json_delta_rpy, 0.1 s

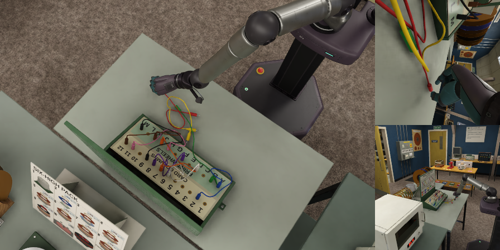R 558 -427 849, -23 -72 -66, 95 -31 0, 11, tips 15 28 124, 15 65 125, 6 44 74, -10 40 66, -21 39 59. Base. Camera 993 70 2192, -25 -20 -95, -60 80 -1

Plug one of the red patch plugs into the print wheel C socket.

{"arm": {"position": {"x": 0.1, "y": 0.2, "z": -5.8}, "rotation": {"roll": -0.3, "pitch": 0.1, "yaw": 0.0}}}
